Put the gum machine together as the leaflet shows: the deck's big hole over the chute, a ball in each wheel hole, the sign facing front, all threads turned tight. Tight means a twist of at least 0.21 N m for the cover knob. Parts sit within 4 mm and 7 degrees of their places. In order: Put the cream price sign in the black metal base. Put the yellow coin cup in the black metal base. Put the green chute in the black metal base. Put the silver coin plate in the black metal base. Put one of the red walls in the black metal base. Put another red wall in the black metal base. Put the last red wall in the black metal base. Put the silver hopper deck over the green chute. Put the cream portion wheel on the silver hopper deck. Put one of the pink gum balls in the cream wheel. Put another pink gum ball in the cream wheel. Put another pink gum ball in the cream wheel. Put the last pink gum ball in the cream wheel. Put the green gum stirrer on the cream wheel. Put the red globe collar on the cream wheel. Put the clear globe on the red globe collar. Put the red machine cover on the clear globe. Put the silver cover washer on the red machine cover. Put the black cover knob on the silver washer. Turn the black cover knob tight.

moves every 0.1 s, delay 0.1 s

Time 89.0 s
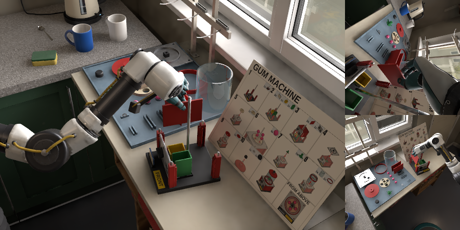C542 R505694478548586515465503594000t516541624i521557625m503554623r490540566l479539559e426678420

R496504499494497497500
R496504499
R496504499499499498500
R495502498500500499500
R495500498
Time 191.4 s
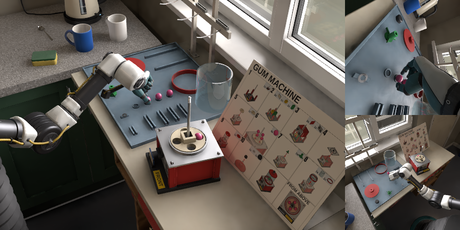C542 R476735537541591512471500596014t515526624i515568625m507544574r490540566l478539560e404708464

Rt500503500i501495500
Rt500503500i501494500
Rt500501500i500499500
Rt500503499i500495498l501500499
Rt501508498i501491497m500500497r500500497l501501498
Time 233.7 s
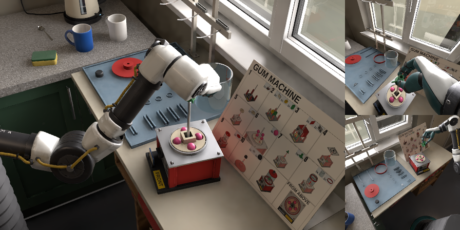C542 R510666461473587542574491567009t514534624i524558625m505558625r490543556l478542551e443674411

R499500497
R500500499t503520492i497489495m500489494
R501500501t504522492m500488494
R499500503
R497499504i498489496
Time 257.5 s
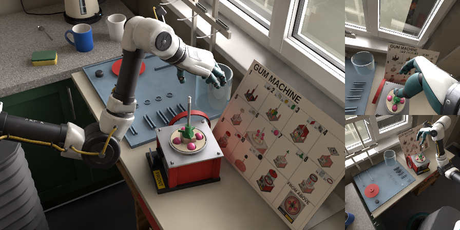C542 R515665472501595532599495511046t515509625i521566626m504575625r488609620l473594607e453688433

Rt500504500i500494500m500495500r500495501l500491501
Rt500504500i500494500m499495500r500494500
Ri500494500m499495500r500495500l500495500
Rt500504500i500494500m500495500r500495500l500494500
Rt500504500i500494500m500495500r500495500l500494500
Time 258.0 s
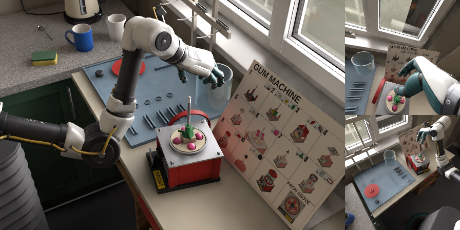C542 R515665472501595532599495511033t515515625i521558626m504567625r488601622l473584609e453688433

Rt500504500i500494500m500495500r500495500l500495500
Rt500504500m500495500r500495500l500495500
Rt500505500m500495500r500495500l500494500
Rt500505500m500495500r500495500l500495500
Rt500505500m500495500r500495500l500495500
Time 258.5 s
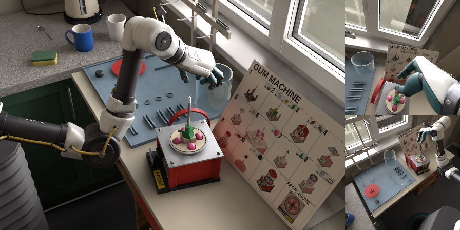C542 R515665472501595532599495511019t515521625i521551626m504559625r488593622l473575609e453688433

Rt500505500m500495500r500495500l500495500
Rt500505500m500495500r500495500l500495500
Rt500506500m500496500r500495500l500495500
Rt500506500m500497500r500495500l500495500
Rt500505500r500495500l500495500
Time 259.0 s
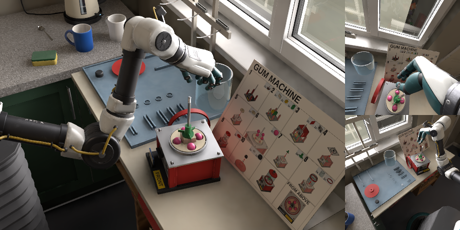C542 R515665472501595532599495511008t515528625i521550626m504552625r488586621l472567609e453688433

Rt500505500r500495500l500495500
Rt500505500r500495500l500495500
Rt500505500r500495500l500495500
Rt500505500r500495500l500495500
Rt500505500r500495500l500495500
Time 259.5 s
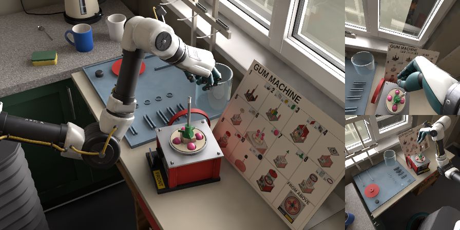C542 R515665472501595532599495511000t515536625i521550626m504550625r488578622l472559609e453688433

Rt500504500i500501500
Rt499497501i500509502m500497497r500496499
Rt499479503i501526504m501489483r500485493l503495497
Rt499468502i498544502m502488464r501471475l509484484
Rt501461499i496542499m502496456r502470456l509481464
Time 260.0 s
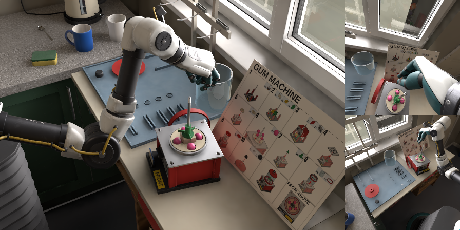C542 R515665472501595532599495511003t514534626i521557627m504546620r488569620l473553609e453688433

Rt502470497i496531495m501503470r502483454l503491458
Rt501478495i496516495r501495473l498501468
Rt500488497m500502497l498504487
Rm500502497r500500498l500501496
Rr500500498
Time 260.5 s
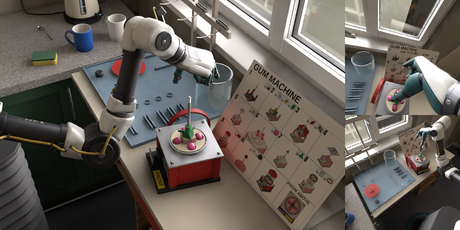C542 R515665472501595532599495511067t515490624i516602625m506542577r490540569l479539561e453688433

Rr500500498l500500499
R500498501499500500500t500506501i499494500r500501498
R507499504494500500500t500511501i499489500
R510502510488499500500t500515501
R502510522482499501500t500513500
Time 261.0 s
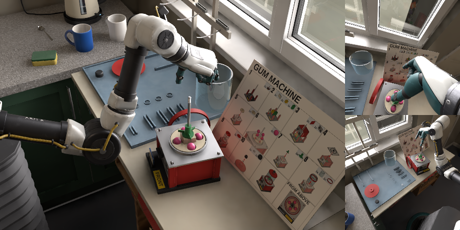C542 R518665473501596527599496511057t515496624i515592627m506544574r490540567l478539560e453687436

R490519531478499501500t500512500i500493499
R481525536474498501500t500513500i500489500
R479527536472497500500t500513500i500488500
R478527535471496500500t500511500i500488500
R478528532471496500500t500509500i500488500
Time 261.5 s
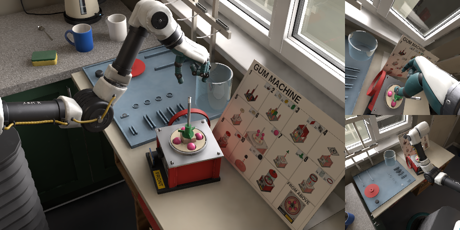C542 R512677487499599487599503515030t515516624i515578625m506544574r490541567l478539560e443686464

R478529531471496500500t500508500i500488500
R479530530472496500500t500509500i500494500
R479532530472495500500t500501500i500497500
R478534528473494500500t500504499i501493499m500500499r500500499l500500499
R478539524473494499500t500503500i500497500m500499500
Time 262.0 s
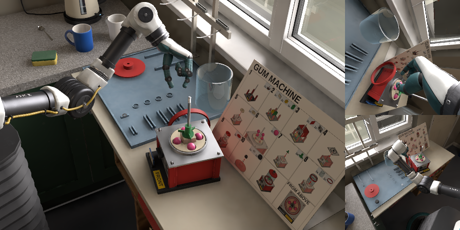C542 R502692501502581441597512519015t515525624i515567626m506544574r490541567l478539560e427689482

R480542515474494499500t501507499i501494499m500500499
R487540498479495499500t500502500i500501500m500500501l501500500
R494533482486496500500
R499523476493498500500
R500514479
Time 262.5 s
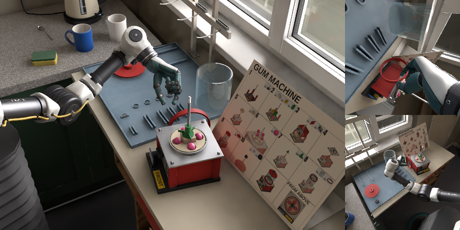C542 R496711500509555417596519522009t515530624i516563625m506543574r490540566l479539559e416699484

R499506488
R499502495
hold
hold
R498498499
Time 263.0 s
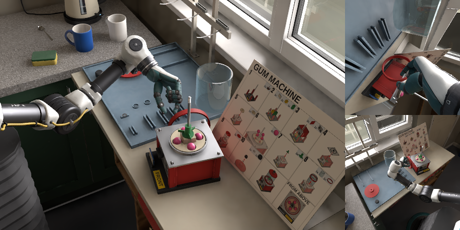C542 R497714496509554417596519522009t515529624i516564625m506543575r490540566l479539559e415704480

R498498499
hold
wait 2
R499503493
R500508485
R501511481
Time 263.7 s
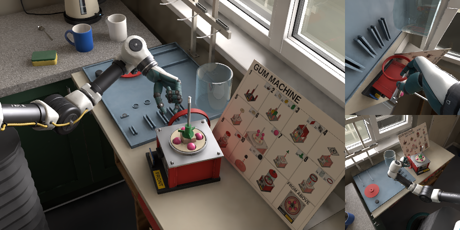C542 R497714495509554417596519522009t515529624i516564625m506543575r490540566l479539559e415705479

R501508484
R500504491
hold
hold
hold
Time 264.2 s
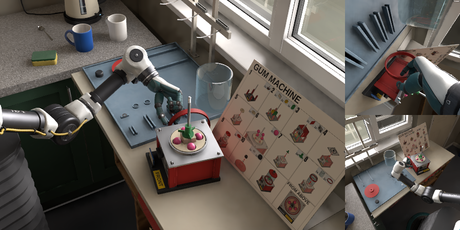C542 R498718489509554417596519522009t515529624i516564625m506543575r490540566l479539559e414709475

hold
Rt500503500i500496500
hold
Rt500503500i500496500
Rt499503500i500496500
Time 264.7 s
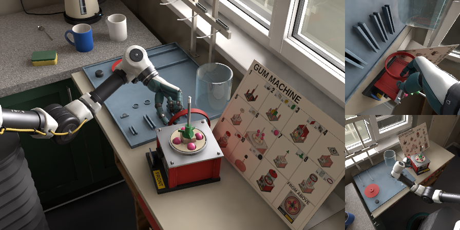C542 R498718489509554417596519522005t515532624i516560625m506543575r490540566l479539559e414709475

Rt499503500i500496500
Rt500503500i501496500
Rt500503500i500495500
Rt500503500i500496500
Rt500503500i500495500
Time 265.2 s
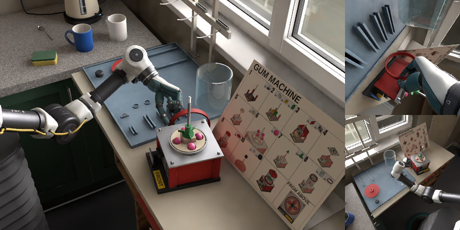C542 R498718489509554417596519522000t515536624i516555626m506543575r490540566l479539559e414709475

Rt500504501
Rt501500500i500498499
Rt501507498i501492497m500500499r500500499
Rt502515494i503485494m500500497r500500497l500500498
Rt502522491i503483492l501500497
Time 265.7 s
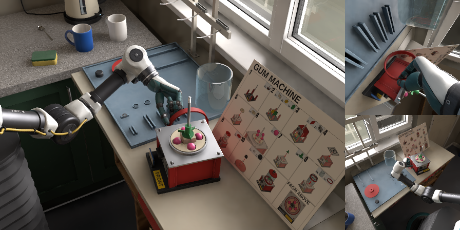C542 R498718489509554417596519522000t515536625i517549625m506544573r490540565l479539559e414709475

Ri503486493m500500497r500500497
Rt503525491i502482492m500500497r500500497l501501497
R498492501t503523492i503480491m500500497
R498485503i504478490m500500497r500500497l500500498
R497480506m500500497r500500497l500500498
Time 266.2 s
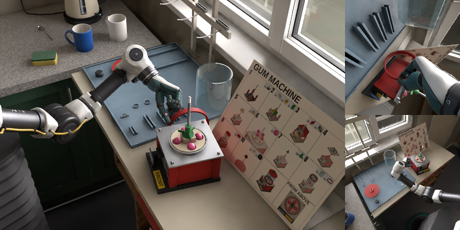C542 R498717489509554417596519522000t514539624i517551626m506544569r490540561l479540555e415709475

R496481508
R496487506t505522491m500500497r500501497l500501498
R498492503
Rm500500497
hold
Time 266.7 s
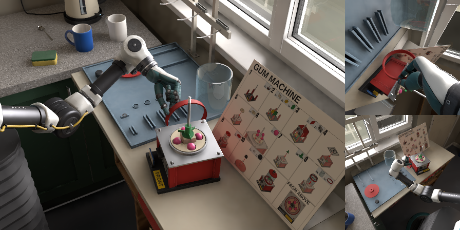C542 R497711492509554417596519522000t514539624i517551625m506544565r490541557l479540552e415706478

Rt505522491i503479490m500501498r499501499l500501499
R498498500
hold
hold
hold
R492494506
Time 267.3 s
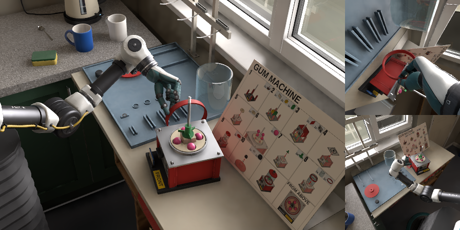C542 R497711492509554417596519522000t514539624i518551626m506545563r490542556l478541551e415706478

R486489513501499499500
R487481519506497500500t506522491r500501499l500501500
R491477522512495502500
R493477525517493503500
R491482528519492504500
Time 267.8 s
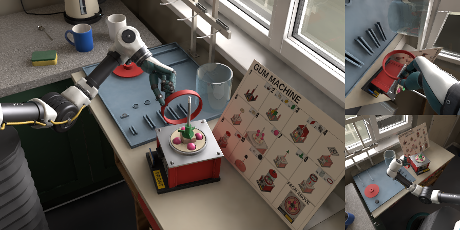C542 R493705499511561421595518527000t514539624i518551626m506545563r490542556l478542551e413703482

R488486528520491505500
R485490527520491506500
R483494524520491507500
R482497523520491508500
R482499521519491509500
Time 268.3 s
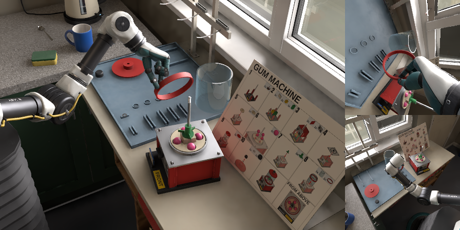C542 R487701513514585449587514547000t514539624i518551626m506545563r490543556l478542551e410700486

R482501520518491510500t507522491i503479491
R481504518518491511500
R480506516517490512500
R480507515517490512500
R480508515516490513500
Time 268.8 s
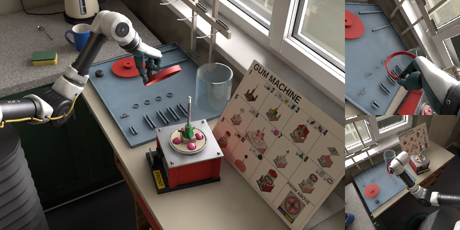C542 R478703524503598479576511564000t516539625i517551625m506545563r490543556l478542551e409702485

R480511514515491514500
R480513513514491515500
R481516512514490516500
R481518511514490516500
R481521510513490517500
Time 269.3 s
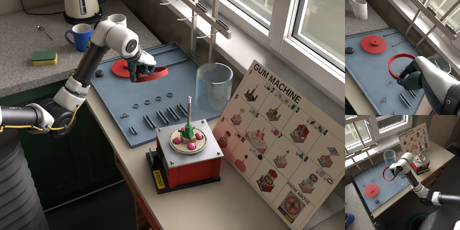C542 R468710532480598504561510578000t517539625i517551625m506545563r490543556l478542551e411708478

R482524509512491517500
R486528507510491517500
R490532505509491516500
R494530503506494511500t503523490i504480491
R497524501503498505500
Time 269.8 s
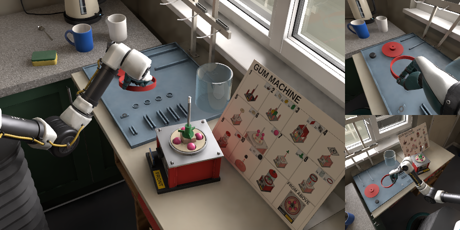C542 R459723537452586515544509589000t518539625i517551625m506545563r490543556l478542551e415715467

R498514500
R499506500
R499501500t502522491
hold
hold
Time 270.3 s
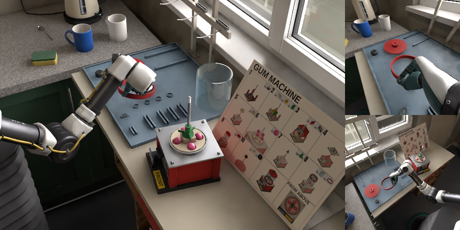C542 R458730537447583517542508590000t518539625i517551626m506545563r490543556l478542551e415718463

hold
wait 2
Rt501522491
hold
hold
R494500502
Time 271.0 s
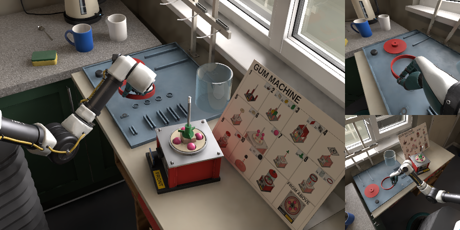C542 R459730537448583517542508590000t517539625i517551626m506545563r490543556l478542551e415718463

R489502503
R485503505
R485503504
R488505504
R491509503
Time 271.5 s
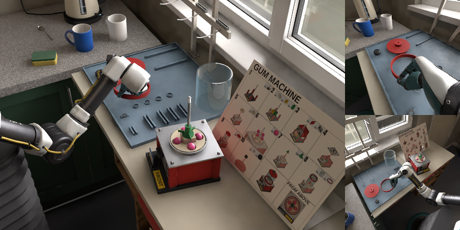C542 R453732539448584517542508590000t517539625i517551626m506545563r490543556l478542551e410719465

R494510502
R496509501
R498505500t501523490
hold
hold
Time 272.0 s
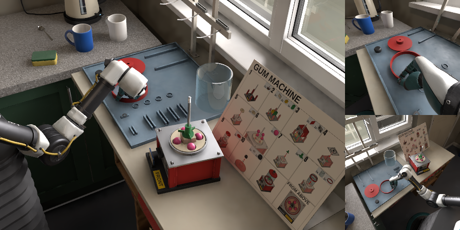C542 R452736540448583517542508590000t516539625i517551626m506545563r490543556l478542551e407721465

hold
Rt501512496i502489496
Rt501500500i500499500
Rt500498500i500502500
Rt500496500i499504500
Rt500491499i499513499m500499503r500499502l500499501
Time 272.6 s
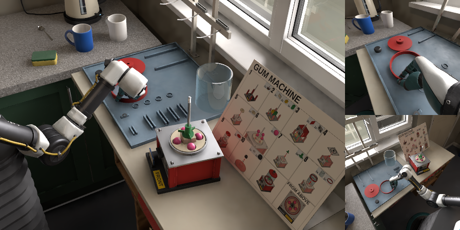C542 R452737540448583517542508590000t516537625i517552626m506545563r490543556l478542551e407721465

Rt500487499i498520500m500499506r500498506l501498505
Rt499491499i498518499r500499504l500499503
Rt499497500i499507500r500499503l501498505
Rt500502500i500499500m500500502r500499505l500500503
Rt500502500i500497500m500500502
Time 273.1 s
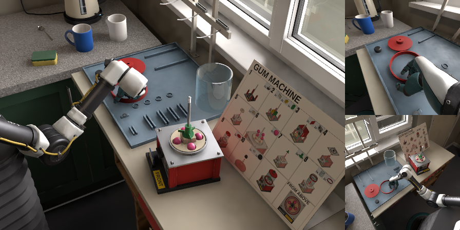C542 R452736540448583517542509590017t515525624i515569625m506544568r490541560l478540555e407721465

Ri500497500m500500502r500500504l500500502
Rm500500502
R501494499i500499500m500500502r500500501
R504486498m500500502l501500501
R508478501m500500502
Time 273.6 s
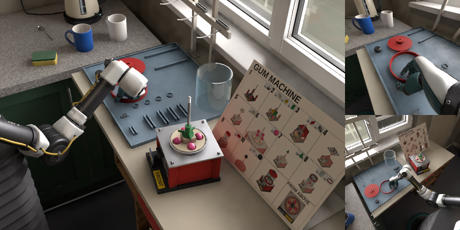C542 R452736540447583517542509590013t515527624i515566626m506543571r490540565l478540558e408721465

R510474506m500500502
R509474511m500500502l500499501
R507476515
R504481514
R501489508
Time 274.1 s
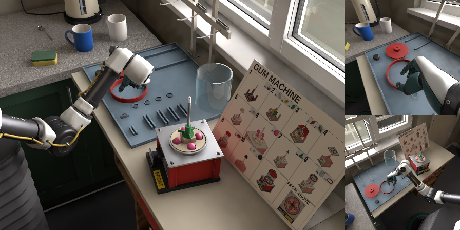C542 R457725543447583517542509590013t515527624i515566626m507543574r490540566l479539560e414714469

hold
hold
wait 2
R499499501
hold
hold
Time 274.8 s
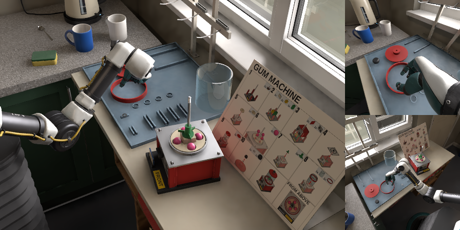C542 R457723545448583517542509590013t515527624i515566626m507543574r490540566l478539560e415712471

R498499500
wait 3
Rt499493502i499510501m499501505r500500501
Rt498473501i499529498m498513524r499502515l501499505
Rt498454494i502550489m497547540r497525542l499507529
Rt500451486i504547485m497577530r496566545l494541545
Rt499463484i504534484m498575509r498582525l489579524
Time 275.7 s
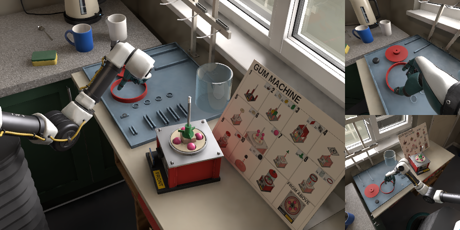C542 R457723545448583517542509590057t514503626i515594624m505556599r489542584l479537569e415712471

Rt501479485i505517489m501546493r500563500l489576498
Rt501491492i503508494l496548479
Rt502496496m501504498r501514493l501517485
R499497500500499499500t501500500i501500501m500500501r500506497l502505494
R499493503501496496500
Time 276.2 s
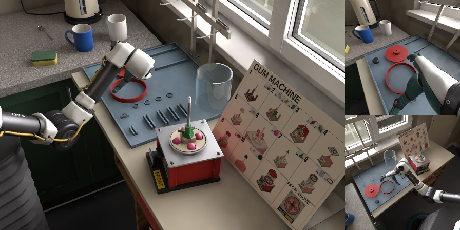C542 R457723545448583517542509590096t515464607i521629607m504630608r487626607l468623586e415712471

R499491507501492493500
R499497512502489490500
R500507514503487488500
R502513514503487487500
R503513513503489488500
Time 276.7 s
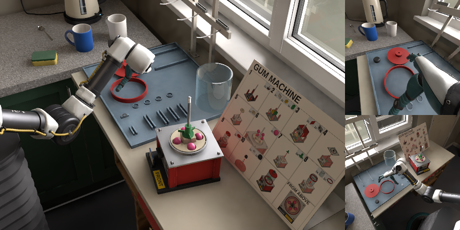C542 R458723549456589512529501596096t515465608i521629608m504629609r487629606l470622587e415709475

R503513509503492492500
R502513505502496495500
R501508501
R499504501
hold
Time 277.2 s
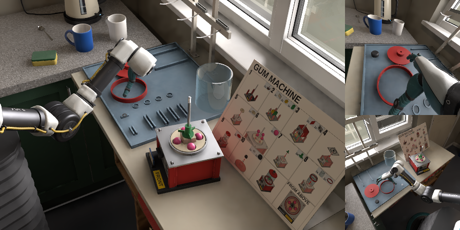C542 R460730553467594511517495598096t515465608i521629608m504629609r487629606l470622587e415708476

hold
hold
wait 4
R496506499500499500500
R495514498
R495517499
